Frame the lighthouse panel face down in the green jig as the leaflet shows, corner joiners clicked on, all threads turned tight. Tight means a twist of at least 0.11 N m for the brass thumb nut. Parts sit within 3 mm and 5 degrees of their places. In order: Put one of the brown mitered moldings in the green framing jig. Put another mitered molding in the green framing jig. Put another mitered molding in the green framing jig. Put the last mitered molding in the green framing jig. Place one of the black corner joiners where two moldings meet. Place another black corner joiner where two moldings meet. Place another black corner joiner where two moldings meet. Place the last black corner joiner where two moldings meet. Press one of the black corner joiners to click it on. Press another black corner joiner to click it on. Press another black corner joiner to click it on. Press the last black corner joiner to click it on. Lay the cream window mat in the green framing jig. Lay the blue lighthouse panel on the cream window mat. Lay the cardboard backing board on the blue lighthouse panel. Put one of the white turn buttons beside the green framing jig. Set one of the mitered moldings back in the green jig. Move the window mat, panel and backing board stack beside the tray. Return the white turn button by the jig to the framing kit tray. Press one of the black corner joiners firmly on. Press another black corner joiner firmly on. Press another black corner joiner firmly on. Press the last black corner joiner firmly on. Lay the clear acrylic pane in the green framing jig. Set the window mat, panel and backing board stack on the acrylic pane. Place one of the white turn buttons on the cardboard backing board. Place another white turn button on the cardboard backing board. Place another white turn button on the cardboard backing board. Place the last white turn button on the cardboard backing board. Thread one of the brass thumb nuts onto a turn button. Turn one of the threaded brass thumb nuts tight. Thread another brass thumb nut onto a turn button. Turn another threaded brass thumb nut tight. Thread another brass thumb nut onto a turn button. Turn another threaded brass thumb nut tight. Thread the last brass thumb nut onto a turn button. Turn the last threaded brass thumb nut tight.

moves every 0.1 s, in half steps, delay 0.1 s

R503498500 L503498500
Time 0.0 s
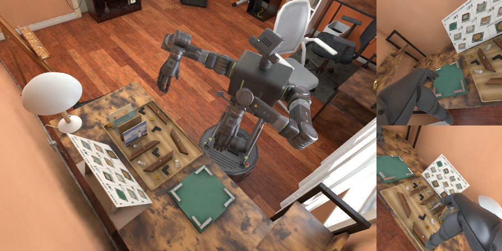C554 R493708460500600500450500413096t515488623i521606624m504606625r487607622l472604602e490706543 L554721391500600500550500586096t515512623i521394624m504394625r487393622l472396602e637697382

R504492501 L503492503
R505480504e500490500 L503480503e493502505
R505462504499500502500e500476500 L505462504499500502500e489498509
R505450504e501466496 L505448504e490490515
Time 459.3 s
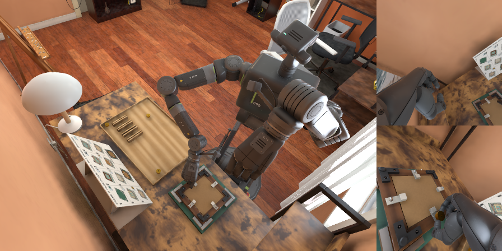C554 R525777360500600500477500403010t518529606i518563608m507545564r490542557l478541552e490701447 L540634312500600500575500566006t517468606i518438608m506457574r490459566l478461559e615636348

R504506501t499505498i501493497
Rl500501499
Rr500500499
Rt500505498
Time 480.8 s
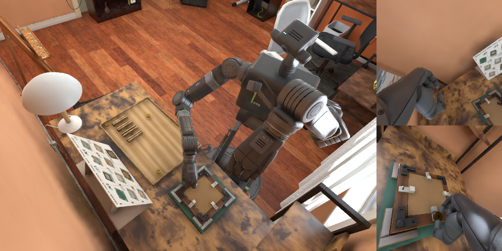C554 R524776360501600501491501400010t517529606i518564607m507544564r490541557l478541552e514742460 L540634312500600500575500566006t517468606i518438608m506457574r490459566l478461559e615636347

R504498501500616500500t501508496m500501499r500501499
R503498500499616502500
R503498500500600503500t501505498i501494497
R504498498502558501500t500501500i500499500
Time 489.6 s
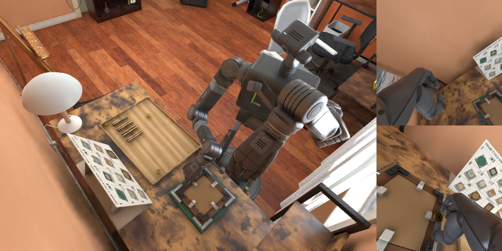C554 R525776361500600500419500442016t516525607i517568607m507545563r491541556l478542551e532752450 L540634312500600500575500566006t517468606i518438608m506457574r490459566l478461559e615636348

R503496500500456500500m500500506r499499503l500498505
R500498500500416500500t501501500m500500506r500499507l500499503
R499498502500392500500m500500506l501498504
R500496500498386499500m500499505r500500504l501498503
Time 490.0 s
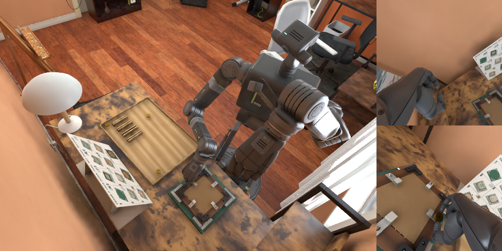C554 R525776360500600501454501411016t517525606i517568607m507544570r490540563l478540555e522747457 L541634312500600500575500566006t517468606i518438608m506457574r490459566l478461559e615636347

R501496498498386499500r500500502l501499503
R501496498498386499500r500500502
R503496497498388499500l500500502
R503496497498390499500
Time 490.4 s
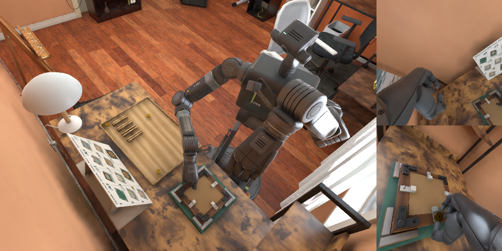C554 R525776360499600501530502404016t517525606i517568607m507543574r490540566l479539558e507735458 L540634312500600500575500566006t517468606i518438608m506457574r490459566l478461559e615636347

R503496497498388499500l500500501
R503496500498388499500t500502500i500498500
R506496500498384499500t500505500i500496500
R506496500498390499500i500496500
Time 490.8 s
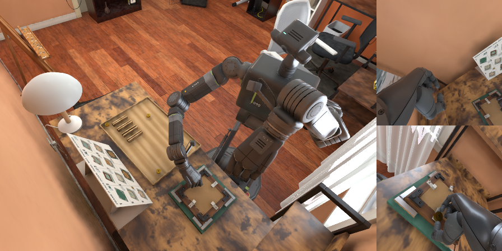C554 R525776360499600500588501453013t517527606i517566607m507543574r490540566l479539559e504728445 L540634312500600500575500566006t517468606i518438608m506457574r490459566l478461559e615636347

R506496500500426497500i500496500
R504496501501466498500t500498500i500499500
Rt500501499i500497499m500500499r500500499l500501499
R502498501m500500498r500500498l500501498
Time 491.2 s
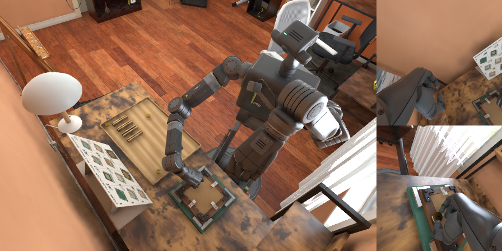C554 R525776360500600500599500485011t517528606i518564608m507543573r490540566l479539559e506726436 L540634312500600500575500566006t517468606i518438608m506457574r490459566l478461559e615636347

Rt501504499i501496499m500500497r500500497
R500498500500520500500i501496499m500500497r500500497l500500498
R500500500502562501500m500500497r500500497l501500498
R499500502502598501500m500500497r500500497l501501498
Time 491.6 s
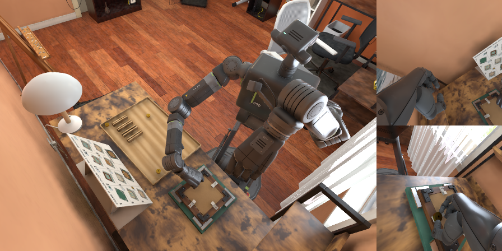C554 R525776359500600500595500468010t518529606i518564608m507543570r490540562l479540556e505727440 L541634312500600500575500566006t517468606i518438608m506457574r490459566l478461559e615636347

R499500504500612500500r500501498l500501498
R499500504498614499500i500496499
R500500503498612499500e512532571
R503500503498610499500m500500501
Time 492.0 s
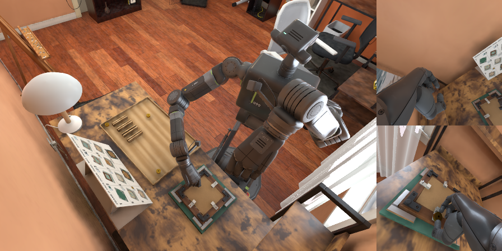C554 R525776360500600501547501412010t518529607i518564608m507543568r491541560l478541555e505732456 L540634312500600500575500566006t517468606i518438608m506457574r490459566l478461559e615636347

R503500503499614502500r499500501l500499501
R503500503499616502500
R503500503500616500500
R503500503500614500500
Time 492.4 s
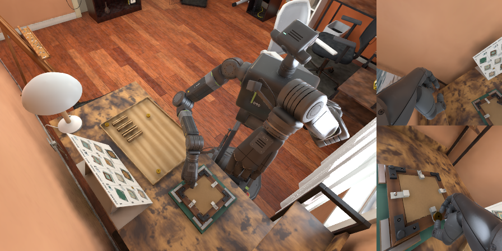C554 R525776361500600500471500404010t517529607i518564608m507543569r490541561l478540555e515743459 L540634312500600500575500566006t517468606i518438608m506457574r490459566l478461559e615636348

R502500501500616500500
R504500501500600503500t500502499i500497499
R503498500502560501500t500501500i500499500
R503498500502506501500t500499500i500501500
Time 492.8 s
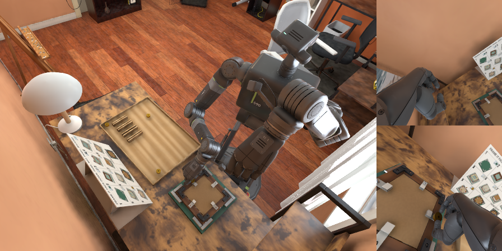C554 R525776361500600500420500441010t517529607i518564608m507543569r490541561l478540555e529751450 L541634312500600500575500566006t517468606i518438608m506457574r490459566l478461559e615636348

R501498498502448501500t501498500i500502500
R501498498500408503500t501497500i500503500
R500496500499390502500t500497500i500503500
R500496500498386499500i499503500m500500501r500500501l500500501
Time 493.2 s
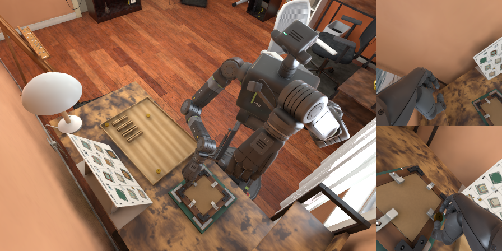C554 R525776360499600501459500409014t518526607i518567608m507543569r490541561l478540555e519745458 L540634312500600500575500566006t517468606i518438608m506457574r490459566l478461559e615636348

R501496498498384499500m500500503r500500502l500500502
R503496497498386499500m500500504
R503496497498388499500m500500504r500500502l501500502
R503496497498390499500r500500502
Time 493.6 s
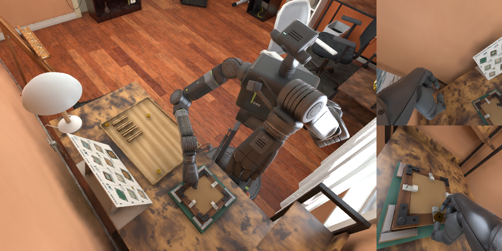C554 R525776360499600501535501406016t517525607i517569608m507543573r490541563l478540558e505733458 L540634312500600500575500566006t517468606i518438608m506457574r490459566l478461559e615636348

R503494497498388499500r500500502
R504494498498386499500t500504500i500496500r500499502l500499501
R506496500498386499500t500505500i501495500
R507496498500396500500i501495500
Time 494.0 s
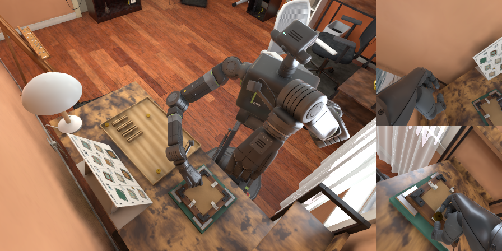C554 R525776360499600500586501449013t517527607i517567608m507543574r490540565l478539559e503728448 L540634312500600500575500566006t517468606i518438608m506457574r490459566l478461559e615636348

R506498500500436500500i500500499
Rt500500499i500498499
Rt500501498i501496498m500500498r500501498l501501499
Rt501502499i501495499l501501498
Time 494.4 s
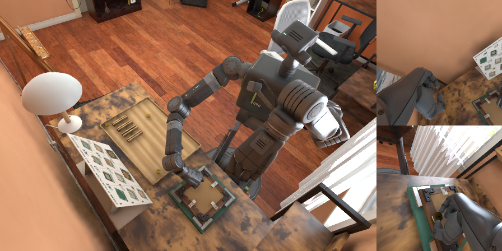C554 R525776360500600499599500484010t517528606i518564607m507543573r490540565l478539559e505725436 L540634312500600500575500566006t517468606i518438608m506457574r490459566l478461559e615636348

Rt501503499m500500497r500500497
Rt500504499i500495499r500500498l500500498
Ri501495498m500500497r500501497l500500498
R500500500500530500500t501505498i501494498l500501498
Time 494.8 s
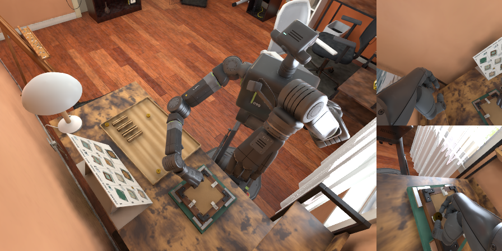C554 R525776360500600500599500484009t517529606i518564608m507543570r490540563l479540557e505725436 L540634312500600500575500566006t517468606i518438608m506457574r490459566l478461559e615636348

R500500500500574500500
R499500502500606500500t501506497i501493497m500501498r500500498l500501498
R500500503500616500500
R500500503498614499500t500507497i501491496m500501498r500501498e507528580
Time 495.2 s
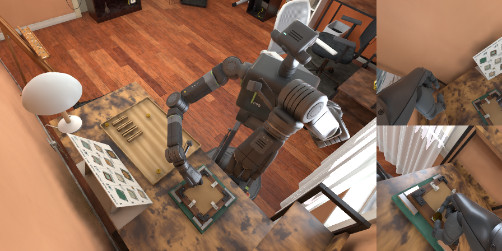C554 R525776360499600501579501438010t518529606i518564608m507544568r490541560l478541554e503728446 L540634312500600500575500566006t517468606i518438608m506457574r490459566l478461559e615636348

R502500501498612499500e531548564
R503500503498612499500t501508496i502490496m500500498r500501498l501500499
R503500503498612499500e558562524
R503500503500614500500t501510496i502489495m500500498l500501498
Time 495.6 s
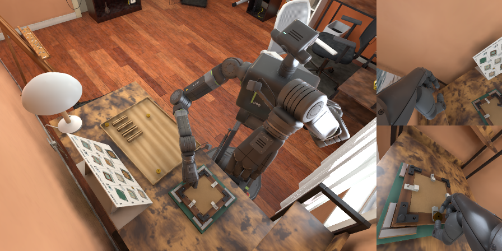C554 R525776360500600501504501400010t517529607i518564608m507544565r490542558l479541553e510738460 L540634312500600500575500566006t517468606i518438608m506457574r490459566l478461559e615636347

R503500503500616500500
R503500503499616502500
R502500501499616502500m500500499r500501499
R502500501500590503500t501505498i501495498r500500499
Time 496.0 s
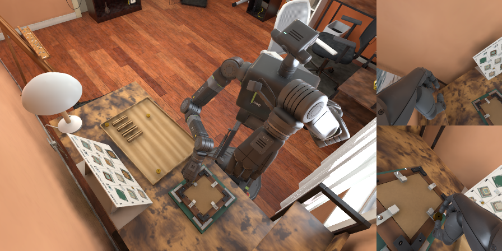C554 R525776361501600500440500420010t517529607i518564608m507545564r490543557l478542552e522748457 L541634312500600500575500566006t517468606i518438608m506457574r490459566l478461559e615636347

R502498501502548501500t501500500i501500500m500500501r500499500
R500498500502488501500t500499500i500501500m500500501r500500501
R500498497500434500500t500498500i499502500e443476541
R498498499499400502500t500497501i499503500
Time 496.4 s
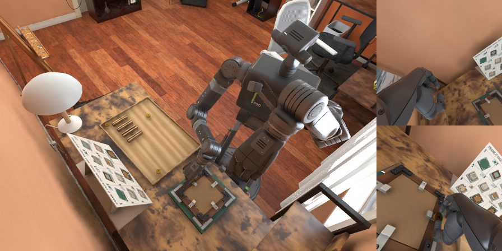C554 R525776361500600501426501433011t517528607i518564608m507545564r490542557l478542551e531752451 L541634312500600500575500566006t517468606i518438608m506457574r490459566l478461559e615636348

R500496500499386502500t500496501i500504500
R501496498497384500500t499496501i500503500
R501496498498386499500t500498499m500499503r500499502l500499501
R501496498498388499500t500500499m500500506r500498504l501498505
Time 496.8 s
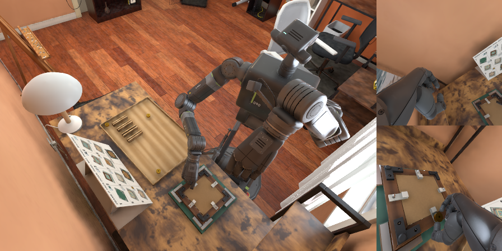C554 R525776360499600501494501400018t516524608i518569608m507545564r490543558l478542551e514742460 L540634312500600500575500566006t517468606i518438608m506457574r490459566l478461559e615636347

R503494497498390499500m500500506r500500504l500499503
R503494497498388499500m499500506r500501504l501498503e472462449
R504494498498388499500r500500503l501498503
R506496500498386499500t501505500i500495500m500500503r500498504l501499504
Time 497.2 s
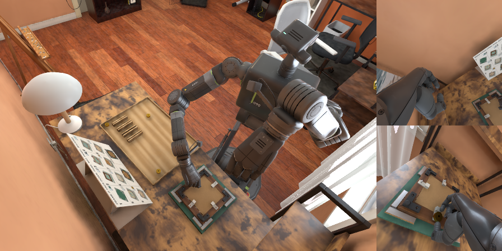C554 R525776360499600501572501430017t516524607i517569608m506544573r490542563l479539557e504730451 L540634312500600500575500566006t517468606i518438608m506457574r490459566l478461559e615636347

R506496500498386499500
R506496500501410498500i501495500m500500501l500501502
R504498498501452498500t500502500i500499500
R503500500500484500500t499499499i500498499
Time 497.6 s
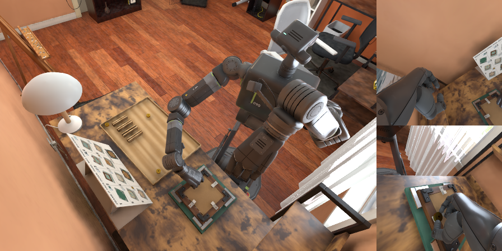C554 R525776360500600500599500484011t518528607i518564608m506544574r490540566l479539560e506726436 L540634312500600500575500566006t517468606i518438608m506457574r490459566l478461559e615636347

Rt499501498i500496498m500500498r500500498l500500498
Rt500503499i501495498m500500497r500500497
Rm500500497l500500497
Rm500500497r500500497
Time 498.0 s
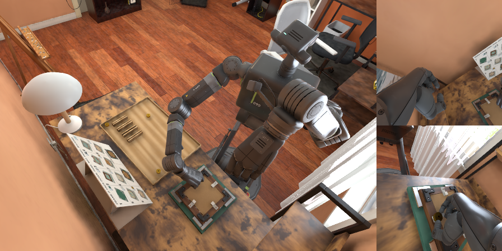C554 R525776360500600500599500485010t517528606i518564608m506544572r490540563l479539557e506726436 L541634312500600500575500566006t517468606i518438608m506457574r490459566l478461559e615636347

R502500501500508500500m500500497l500501498
R502500501500544500500r500501498
R500500503500586500500
R500500503500610500500
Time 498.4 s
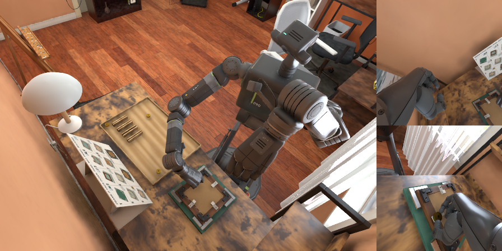C554 R525776360500600500591500459010t517529606i518564608m506544569r490541561l478540556e504728443 L540634312500600500575500566006t517468606i518438608m506457574r490459566l478461559e615636347

R500500503500616500500
R502500504498612499500
R503500503498610499500e535548560
R503500503498612499500
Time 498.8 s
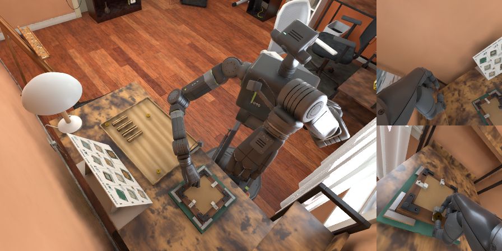C554 R525776360500600501536501407010t517529606i518564608m506544569r490541561l478540556e506734458 L540634312500600500575500566006t517468606i518438608m506457574r490459566l478461559e615636347

R503500503498614499500e569568518
R503500503500614500500
R503500503500616500500
R503502503500618500500
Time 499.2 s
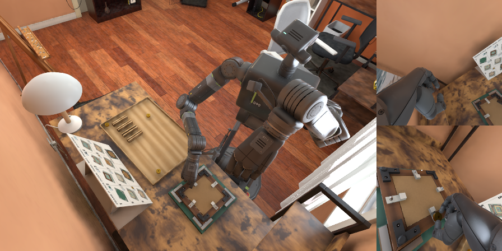C554 R525776361501600501460501408010t516529607i518563608m506544569r490541561l478540556e521747458 L541634312500600500575500566006t517468606i518438608m506457574r490459566l478461559e615636347

R504502501499612502500
R504500501500578503500t500501500i500499500
R503498500502530501500t500499500i500501500
R501498498502470501500i500501500
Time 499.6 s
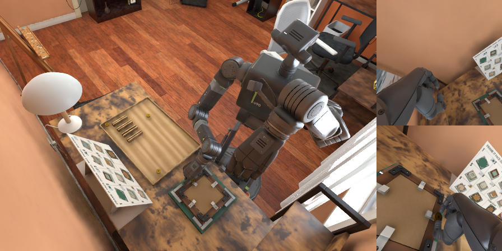C554 R525776361500600500419500441010t516529607i518564608m506544569r490541561l478540556e533753450 L541634312500600500575500566006t517468606i518438608m506457574r490459566l478461559e615636348

R500498497500420500500t500497500i500502500e431472546
R500498500499394502500t500497501i500503500
R499496502499386502500t499496500i499503500
R501496498498384499500t500498500i499503500m500500502r500500502l500500501
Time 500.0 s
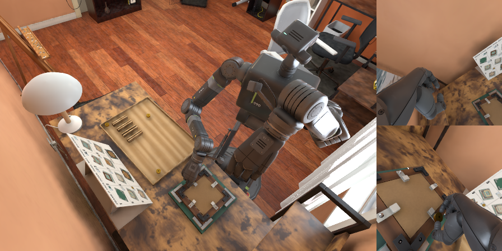C554 R525776360499600501470501405015t516525607i518567608m506544569r490541561l478540556e519746459 L540634312500600500575500566006t517468606i518438608m506457574r490459566l478461559e615636348

R501494498498384499500m500500504l500499502
R503494497498386499500t501501500m500500504r500499503l501499503
R503494497498388499500m500500503r500500502
R503496497498386499500r500500502l500500502
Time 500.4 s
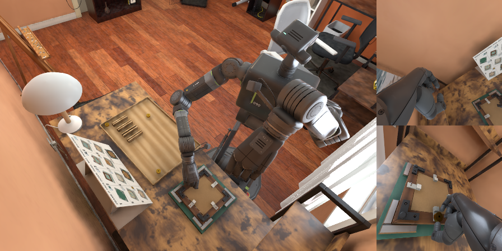C554 R525776360499600501547502412016t517525607i517569608m506544573r491540564l479539558e506733456 L540634312500600500575500566006t517468606i518438608m506457574r490459566l478461559e615636348

R504496498498384499500t501502500i501498500m500500501r499500502
R506496500500384497500t501505500i501495500m500500501l500500501
R506496500500390497500r500500501
R504496498498426499500i500495500
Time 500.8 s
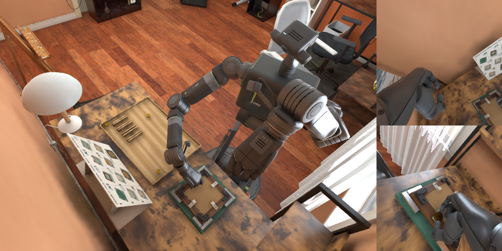C554 R525776360500600500592500462012t517528607i518566608m506544574r490540566l479539560e504729445 L540634312500600500575500566006t517468606i518438608m506457574r490459566l478461559e615636347

R504498498500466500500t500498500i500499500
Rt499501498i500496498m500500499r500500499l500500499
Rm500500497r500500497l500500498
Rt500504499i501496499l501500497
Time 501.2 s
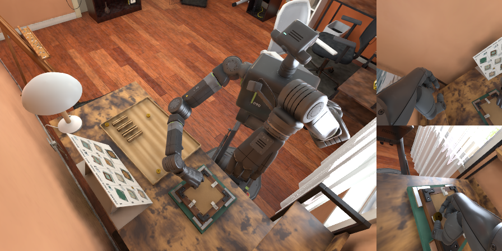C554 R525776360500600500599500485010t517528606i518564607m506544573r490540565l478539559e506726436 L541634312500600500575500566006t517468606i518438608m506457574r490459566l478461559e615636347

R502498501m500500497r500500497
Ri501496499m500500497r500500497l500500498
R502500501500520500500m500500497l500501498
R500500503500562500500r500501498
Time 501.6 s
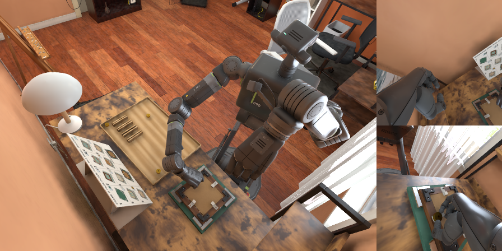C554 R525776359500600500598500481010t517529606i518564608m506544569r490540561l479540556e506726437 L540634312500600500575500566006t517468606i518438608m506457574r490459566l478461559e615636347

R500500503500598500500r500501499
R499500504500612500500r500501500
R500500503498612499500m500500501e506530585
R502500504498612499500
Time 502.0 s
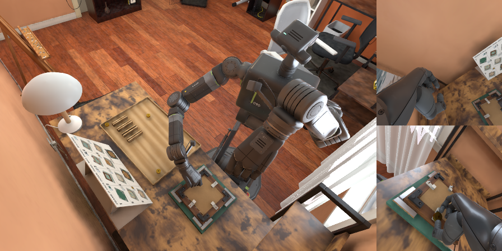C554 R525776360499600501569501428010t517529607i518564608m506544568r491541561l479540555e504730449 L540634312500600500575500566006t517468606i518438608m506457574r490459566l478461559e615636347

R503500503498610499500r499500501l500500501
R503500503500614500500
R503500503500616500500e564562508
R503500503499616502500
